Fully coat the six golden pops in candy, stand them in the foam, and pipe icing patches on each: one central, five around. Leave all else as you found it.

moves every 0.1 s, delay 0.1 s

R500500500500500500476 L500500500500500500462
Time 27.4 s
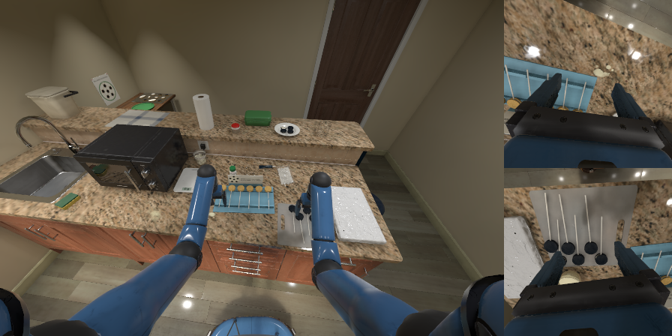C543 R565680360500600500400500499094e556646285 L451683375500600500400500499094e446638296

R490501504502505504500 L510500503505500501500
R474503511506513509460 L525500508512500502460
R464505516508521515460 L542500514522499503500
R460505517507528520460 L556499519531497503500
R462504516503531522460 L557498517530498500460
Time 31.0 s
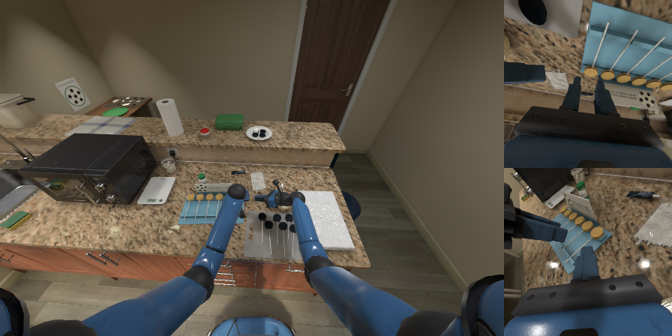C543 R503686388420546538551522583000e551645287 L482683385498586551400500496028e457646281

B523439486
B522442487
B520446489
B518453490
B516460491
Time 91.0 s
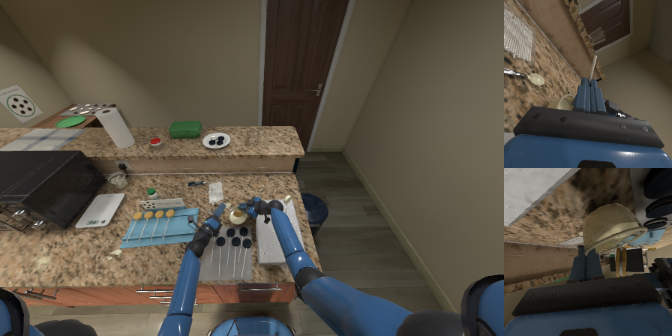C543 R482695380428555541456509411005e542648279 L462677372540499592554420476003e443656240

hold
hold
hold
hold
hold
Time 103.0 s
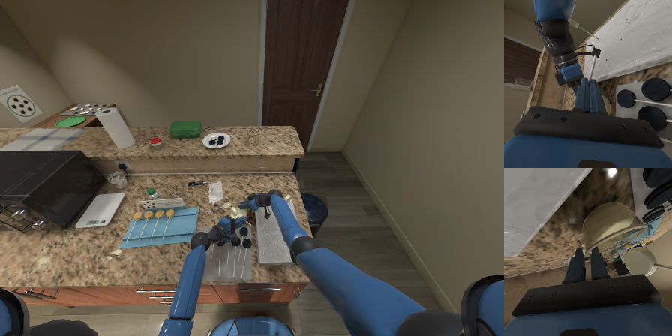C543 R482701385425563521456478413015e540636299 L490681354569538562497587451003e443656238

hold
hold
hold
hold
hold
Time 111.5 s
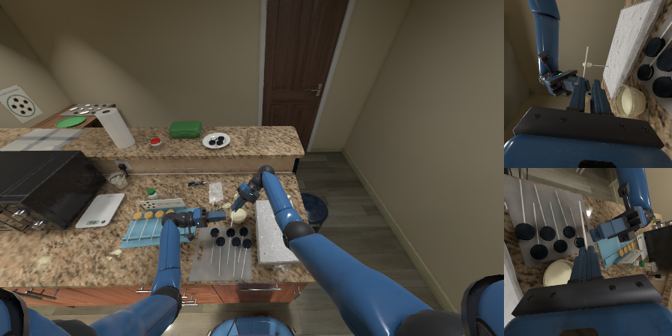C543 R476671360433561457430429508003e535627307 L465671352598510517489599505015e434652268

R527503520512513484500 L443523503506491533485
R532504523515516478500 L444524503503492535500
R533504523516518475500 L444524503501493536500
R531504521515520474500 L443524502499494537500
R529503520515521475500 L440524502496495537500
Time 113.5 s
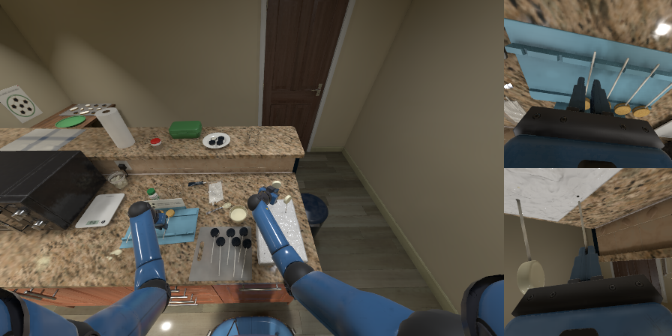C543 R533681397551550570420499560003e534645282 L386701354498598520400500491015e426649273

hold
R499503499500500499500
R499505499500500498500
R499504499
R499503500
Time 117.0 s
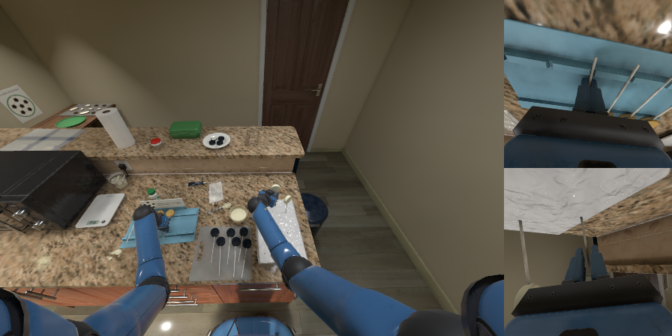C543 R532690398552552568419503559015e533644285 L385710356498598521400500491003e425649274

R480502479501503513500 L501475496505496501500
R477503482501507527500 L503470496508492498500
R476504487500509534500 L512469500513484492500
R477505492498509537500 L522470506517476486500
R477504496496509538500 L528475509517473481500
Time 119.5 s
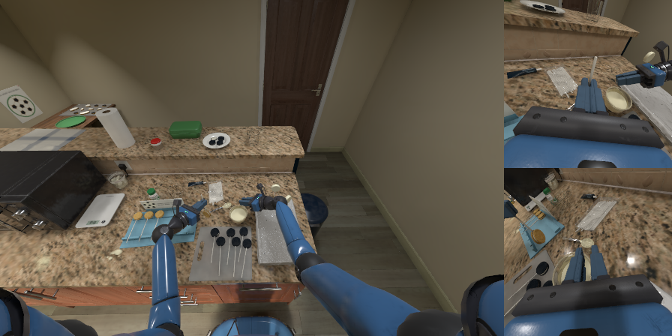C543 R484692387419546538551522583015e543643289 L442671373548526584588489453003e441656249

L525501508487495465500
L525506507486496466500
L523511506484496467500
L517518504482495470500
L511522503483495474500
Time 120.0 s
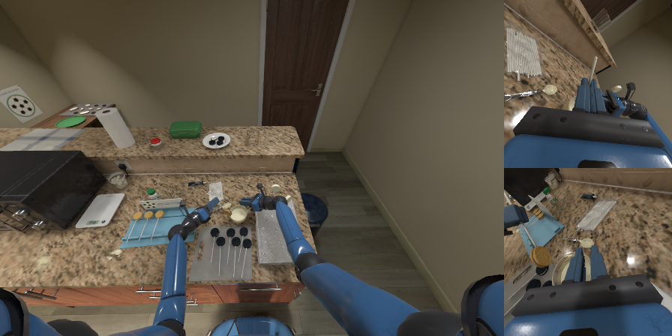C543 R484693387420546538551522583015e543643289 L457675377554515583558422476003e441656251

L505516501490497484500
hold
L500500500
hold
R500501499
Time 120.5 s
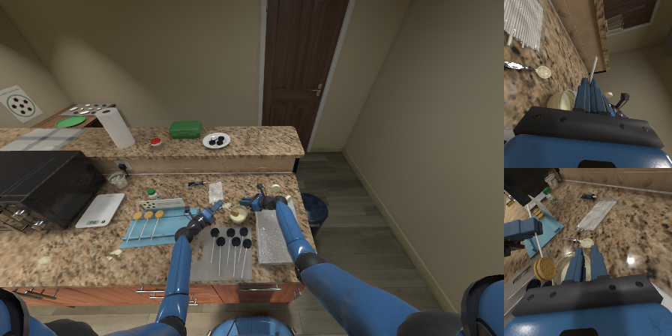C543 R484693387420546538551522583015e543643289 L459680378553515583543410489003e441656252

R499507498
R498514496
R497517496
R498516496
R499509498
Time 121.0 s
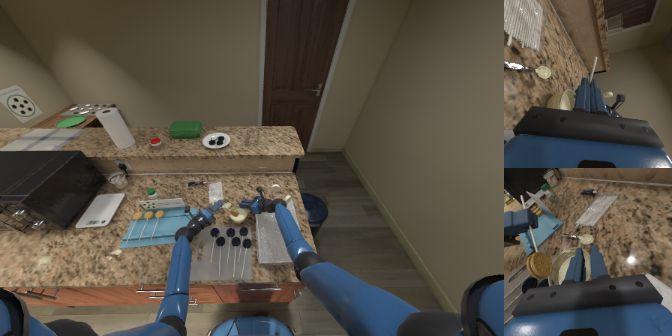C543 R483699386419546538551522583015e543643290 L459680378553515583543410489003e441656252

hold
hold
R500500500500500500485
hold
hold
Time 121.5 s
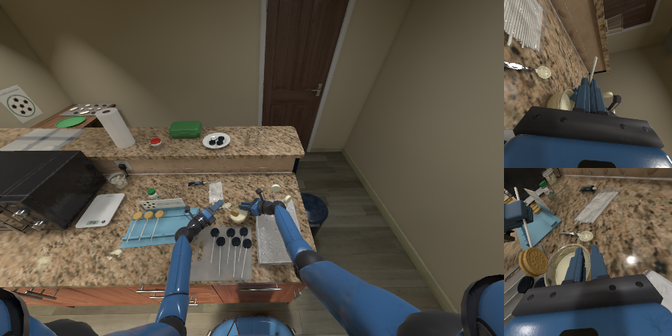C543 R482700385419546538551522583015e543642291 L459680378553515583543410489003e441656252

hold
hold
R501499499
hold
hold
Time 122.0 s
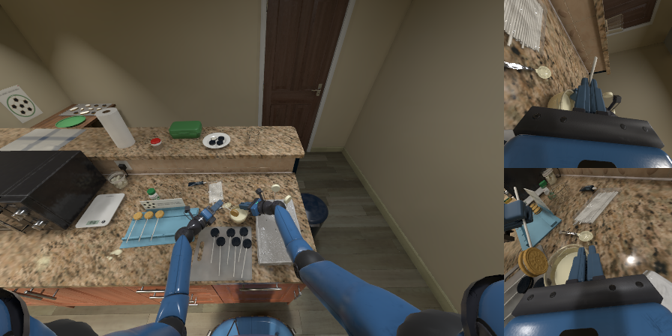C543 R483700385420546538551522583007e543642290 L459680378553515583543410489003e441656252

R500499500
hold
hold
hold
hold
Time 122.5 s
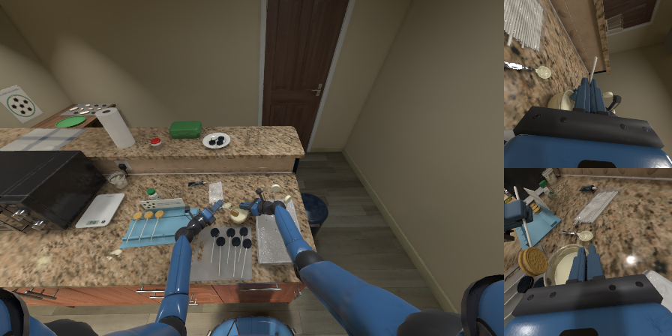C543 R483700385420546538551521583007e543642290 L459680378553515583543410489003e441656252

hold
R500498500
hold
hold
hold
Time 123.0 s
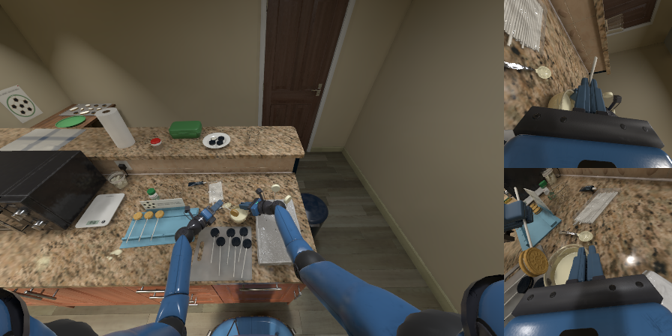C543 R483700385420546538551521583007e543642290 L459680378553515583543410489003e441656252

hold
hold
R500498499501500498500
R499496498503500496500
R497494497504500495500
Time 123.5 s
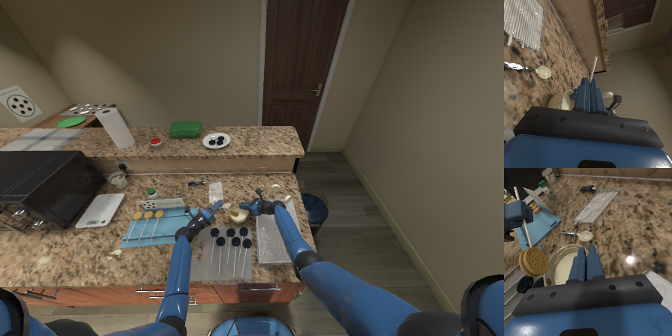C543 R482700385421547539552519583007e542643288 L459680378553515583543410489003e441656252

R496493496505500494500
R495491496507500492500
R495492495507500491500
R495492495507500492500
R495493495507500493500
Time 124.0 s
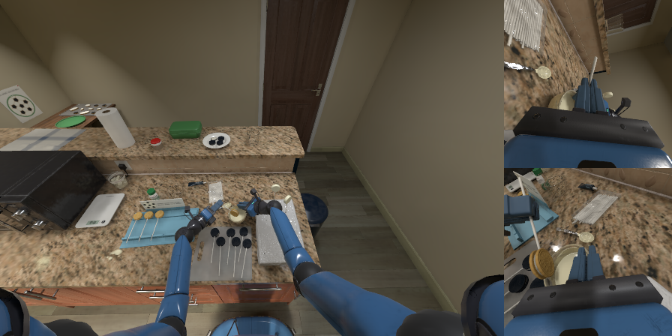C543 R480696383428554544553501585007e541647281 L459680378553515583543410489003e441656252

R496495496505500494500
R497496497504500495500
hold
R499498499
hold
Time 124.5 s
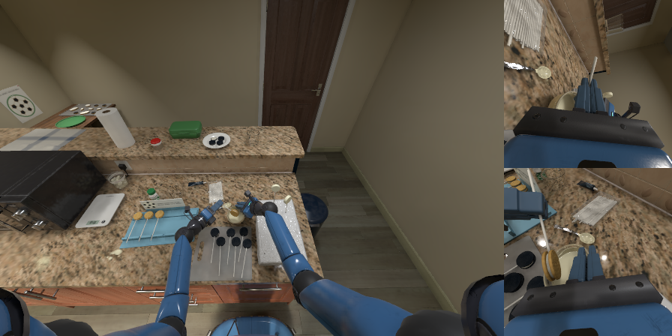C543 R479695382433556549553489584007e541649278 L459680378553515583543410489003e441656252

R500499499
hold
hold
hold
R500500499
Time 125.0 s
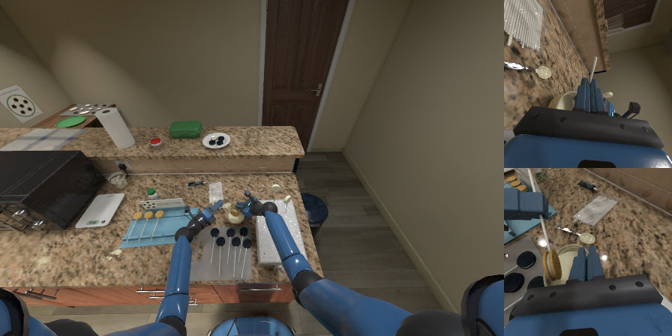C543 R478695382433556549553489584007e540649277 L459680378553515583543410489003e441656252

hold
hold
hold
hold
hold
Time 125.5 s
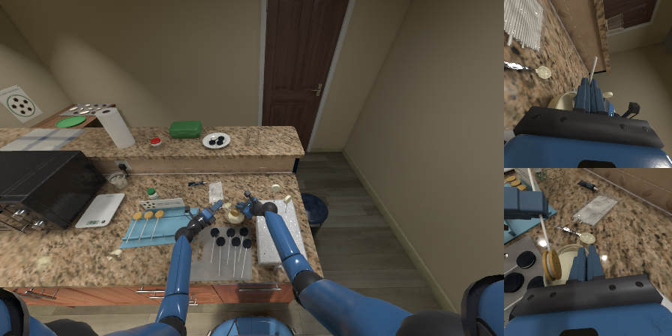C543 R478695382433556549553489584007e540649277 L459680378553515583543410489003e441656252

hold
hold
hold
hold
hold
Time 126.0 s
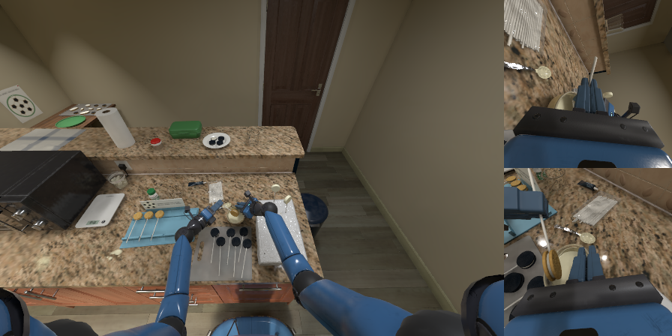C543 R478695382433556549553489584007e540649277 L459680378553515583543410489003e441656252

hold
hold
hold
L501510499499499500500
L502520498498498500500
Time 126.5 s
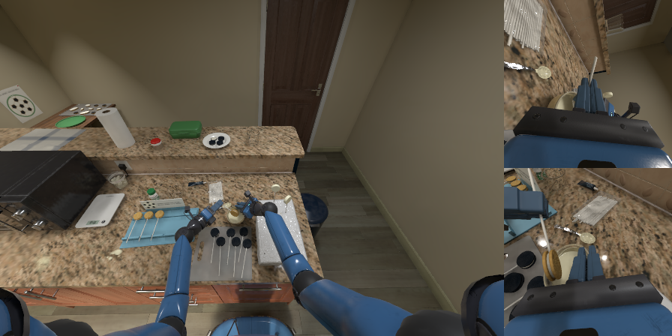C543 R478695382433556549553489584007e540649277 L459681378553515583543410489003e441656252

L502524498498499500500
L501523499
L500521500
L500519500
L500511499
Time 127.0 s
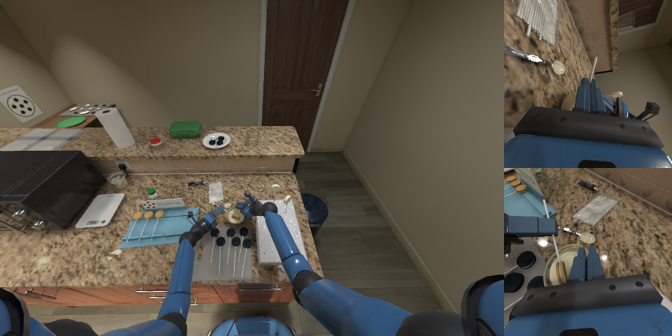C543 R478695382433556549553489584007e540649277 L459692378552517584543410492003e441655254

L500503499
hold
hold
hold
L500497500501500501500
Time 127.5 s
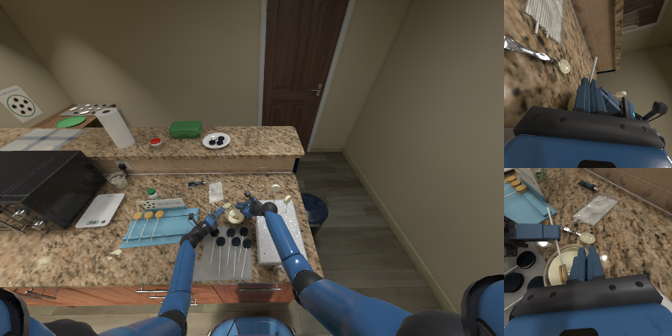C543 R478695382433556549553489584007e540649278 L459695378552517584543410492003e441655255

L502483500505502502500
L505468500510504504500
L509460498517506511500
L513460496523509519500
L515468493524509524500
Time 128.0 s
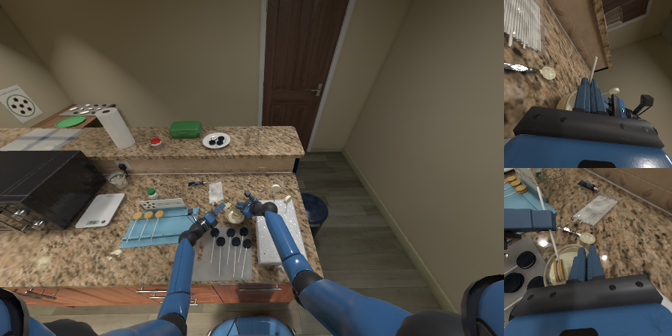C543 R478695382433556549553490584007e541649277 L461684377555510583550417476003e441655253

L516478491524509525500
L518485489524509525500
L518488488524509525500
L518492485524508526500
L518495484524508526500
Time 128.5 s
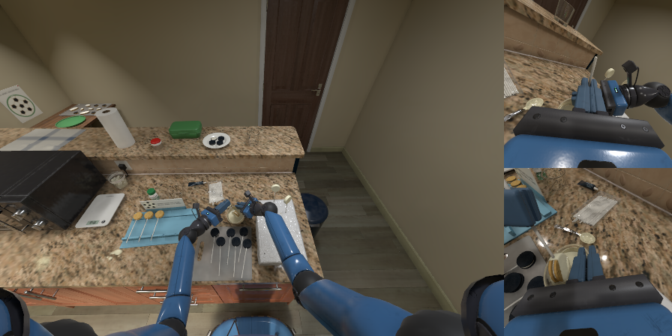C543 R478695382433556549553490584007e540649277 L471672372568502574572474435003e442656250

L518498483524509525500
L517501482524509524500
L516506482525508524500
L514509483525508525500
L512512483525509525500
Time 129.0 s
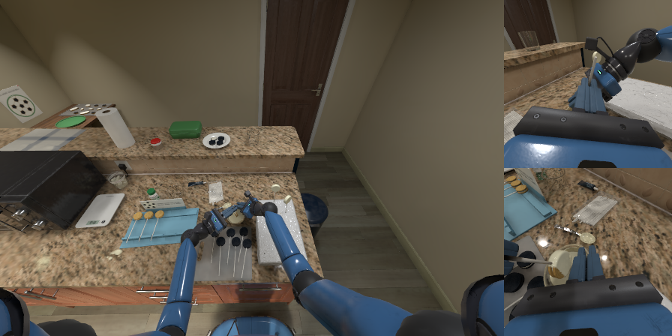C543 R478695382433556549553489584007e540649277 L480672363576504565560534427003e443656247

L510516483525509524500
L507525485524509524500
L504533488521508522500
L502536492511505516500
L500534496502502509500
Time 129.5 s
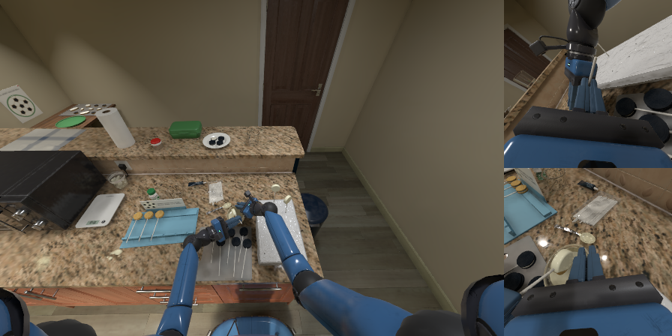C543 R478695382433556549553489584007e540649278 L484684355582512556523582448003e443656246

L499521499499501504500
hold
hold
hold
hold
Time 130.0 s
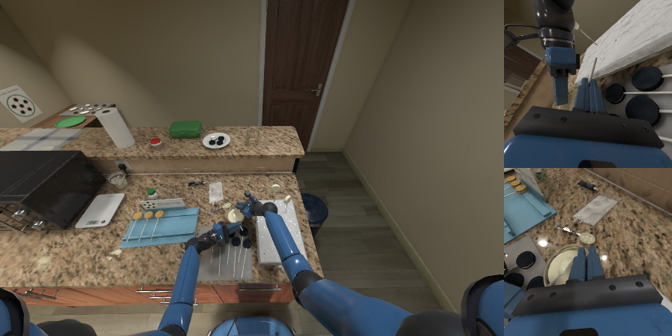C543 R478695382433556549553489584007e540649277 L484694354582518554514585449003e443656247

hold
hold
L500499500
L500492500
L500485499
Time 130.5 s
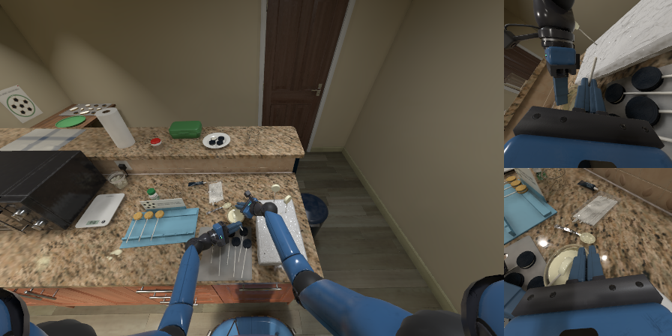C543 R478695382433556549553490584007e540649277 L484693354582518554515585449003e443656247

L500482499
L500482499
L500482500
L500482500
R502500500498500502500 L500481500
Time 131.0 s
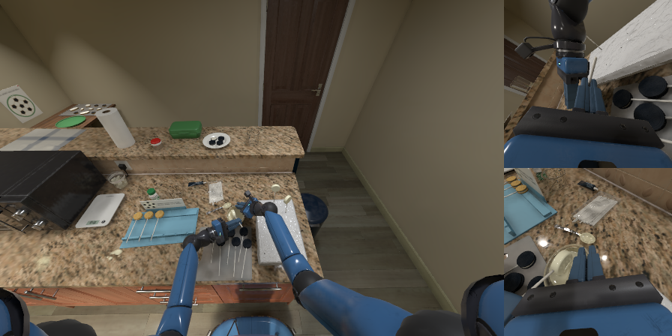C543 R478695382433556549553489584007e540649278 L484685354582519554514585449003e443656245

R503501501496500504500 L501483500
R504503503495500506500 L501489500
R505504504494500508500
R506505504493500509500
R506506504492500509500
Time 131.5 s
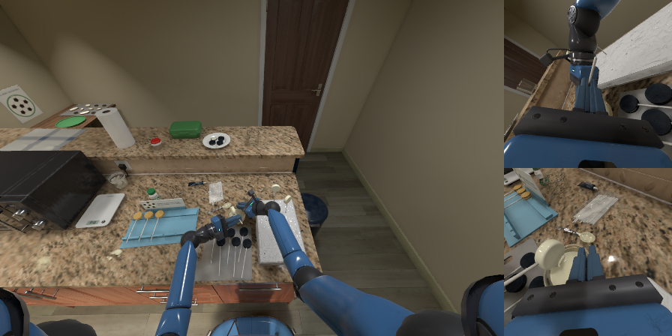C543 R480696383428553545553500585007e541647281 L484678354582519554514585449003e443656244

R505505504492500509500
R504504503493500508500
R504504502495500506500
R503503501496500505500
hold
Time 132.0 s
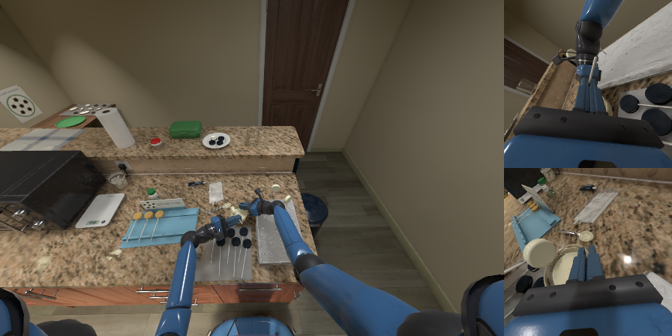C543 R482700385421547539552519583007e543643289 L484678354582519554515585449003e443656243

R500500499500500501510
R500500499500500500508
hold
hold
hold
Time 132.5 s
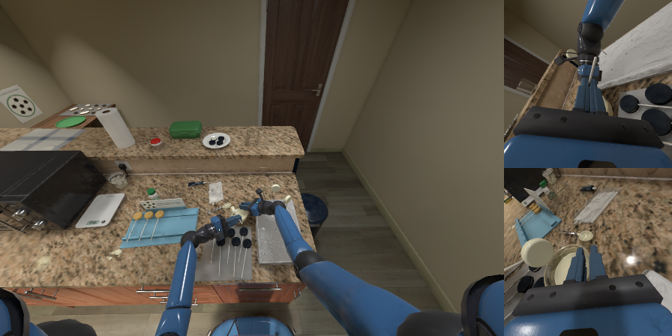C543 R483700385420546538551522583017e543643290 L484678354582518554515585449003e443656244

R500500500
hold
hold
hold
hold
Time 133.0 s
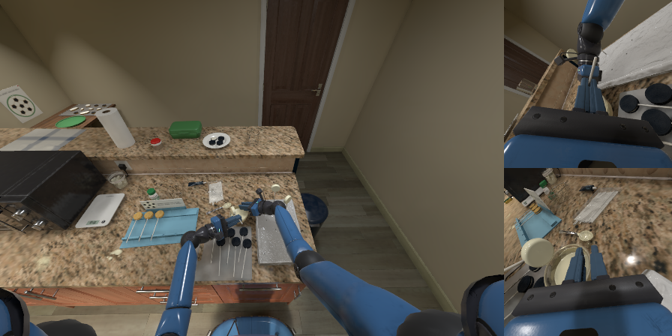C543 R483700385419546538551522583015e543642290 L484678354582519554515585449003e443656244

hold
hold
hold
hold
hold
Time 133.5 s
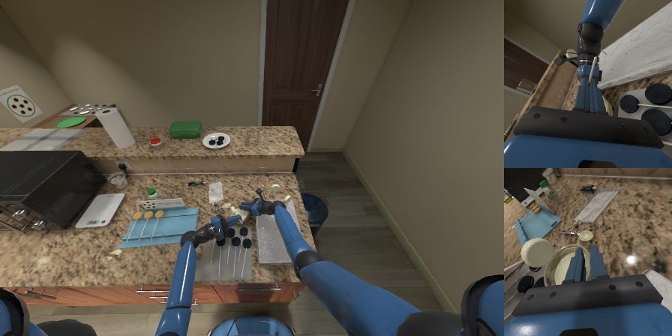C543 R483700385419546538551522583015e543642290 L484678354582518554515585449003e443656244

hold
hold
hold
hold
hold
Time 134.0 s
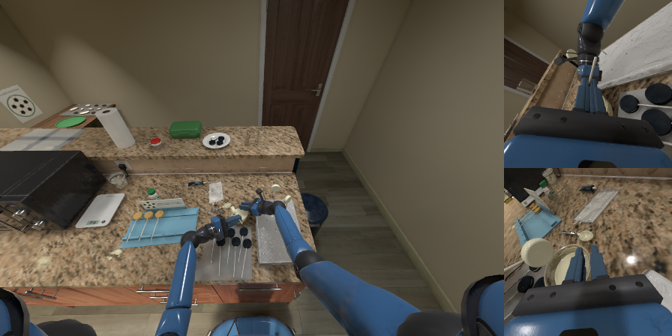C543 R483700385419546538551522583015e543642290 L484678354582518554515585449003e443656244

hold
hold
hold
hold
hold
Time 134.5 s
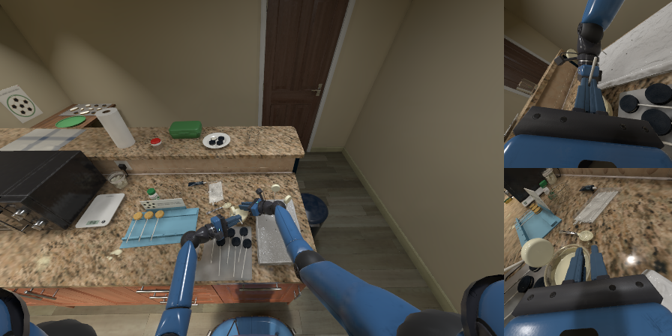C543 R483700385419546538551522583015e543642290 L484678354582518554515585449003e443656244

hold
hold
hold
hold
hold
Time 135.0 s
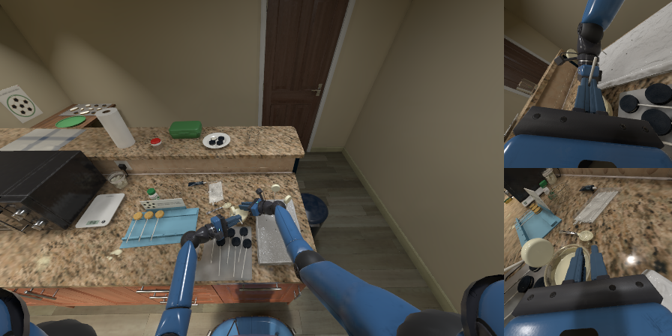C543 R483700385419546538551522583015e543642290 L484678354582518554515585449003e443656244

hold
hold
hold
hold
hold
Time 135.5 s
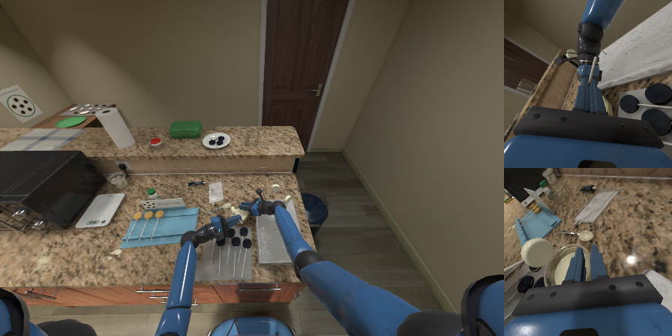C543 R483700385419546538551522583015e543642290 L484678354582518554515585449003e443656244

hold
hold
hold
hold
hold
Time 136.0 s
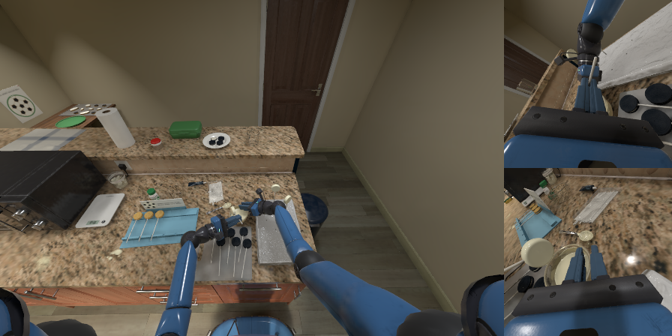C543 R483700385419546538551522583015e543642290 L484678354582518554515585449003e443656244

hold
hold
hold
hold
hold
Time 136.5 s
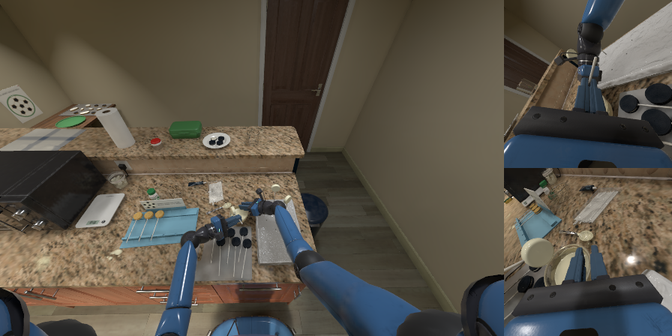C543 R483700385419546538551522583015e543642290 L484678354582518554515585449003e443656244

hold
hold
hold
hold
hold
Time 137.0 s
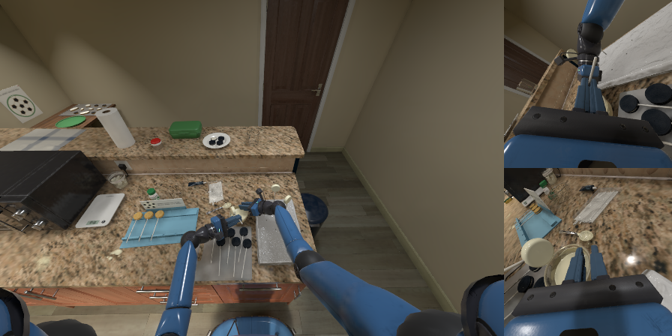C543 R483700385419546538551522583015e543642290 L484678354582518554515585449003e443656244

hold
hold
hold
hold
hold
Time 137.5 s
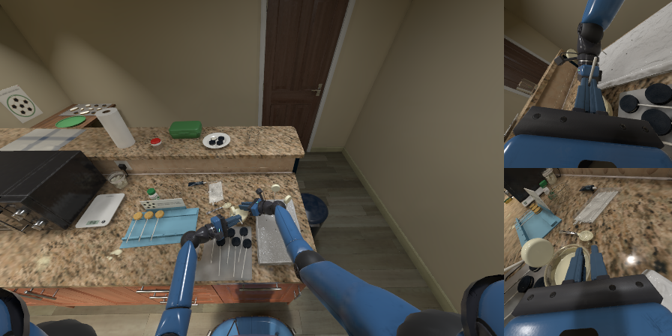C543 R483700385419546538551522583015e543642290 L484678354582518554515585449003e443656244

hold
hold
hold
hold
hold
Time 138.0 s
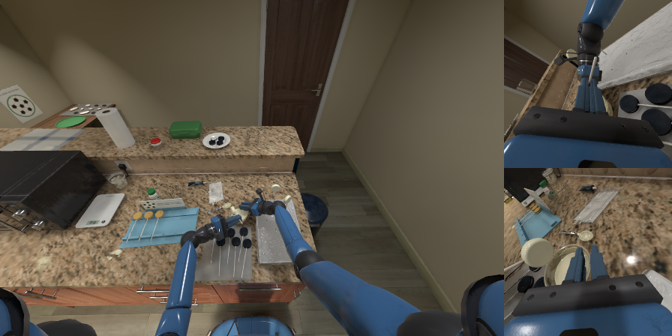C543 R483700385419546538551522583015e543642290 L484678354582518554515585449003e443656244

hold
hold
hold
hold
hold
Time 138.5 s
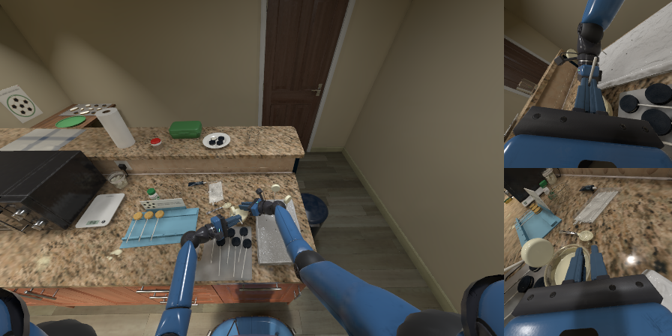C543 R483700385419546538551522583015e543642290 L484678354582518554515585449003e443656244

hold
hold
hold
hold
hold
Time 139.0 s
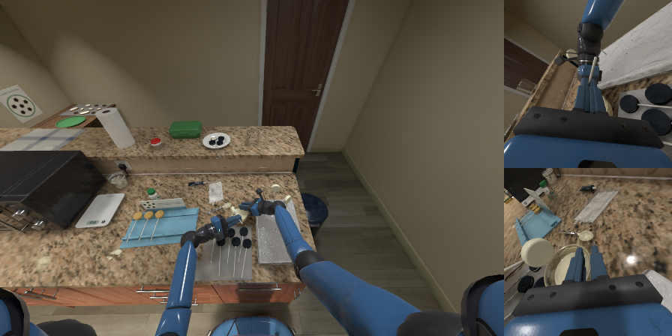C543 R483700385419546538551522583015e543642290 L484678354582518554515585449003e443656244

hold
hold
hold
hold
hold
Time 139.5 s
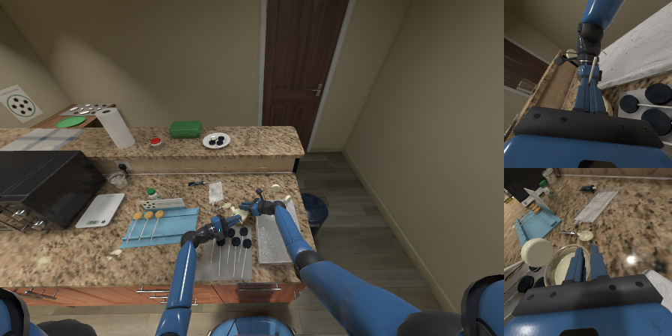C543 R483700385419546538551522583015e543642290 L484678354582518554515585449003e443656244

hold
hold
hold
hold
hold
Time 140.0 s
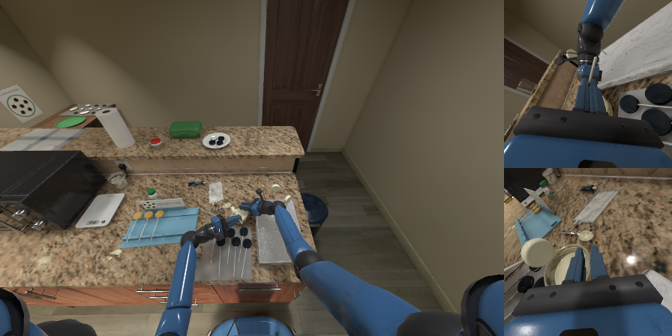C543 R483700385419546538551522583015e543642290 L484678354582518554515585449003e443656244

hold
hold
hold
hold
hold
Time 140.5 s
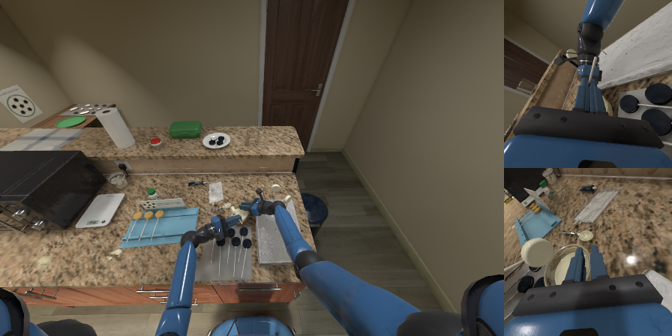C543 R483700385419546538551522583015e543642290 L484678354582518554515585449003e443656244

hold
hold
hold
hold
R501487502503497501500 L500498497505505505500
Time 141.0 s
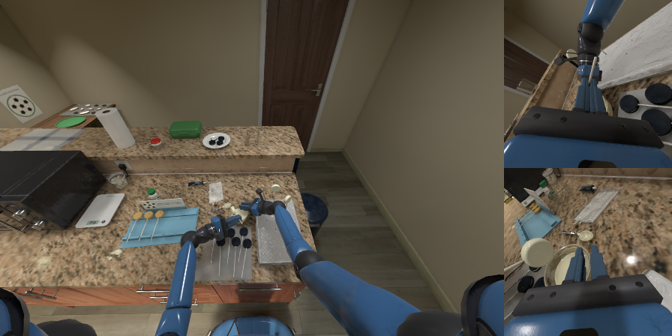C543 R483700385419546538551522583015e543642290 L484678354582518554515585449003e443656244

R501474505508494501500 L500497494509510510500
R500467511515487496500 L499500494512513513500
R499466516521481490485 L498504494513516515500
R498468520523478486500 L497507495513518516500
R496472519523478485500 L495508497512519516500
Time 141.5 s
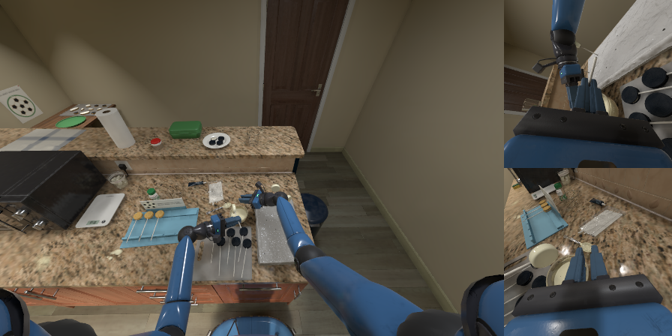C543 R483686391416545530531495595015e543637299 L484679352588528539485593467003e442656251

R495473511522476486500 L493506498512520515500
R495474499520473488500 L492505499512520514500
R496476486517470490500 L492503501511520513500
R497480477515468491500 L493502502509518512500
R499484472512467493500 L496501502506511507500
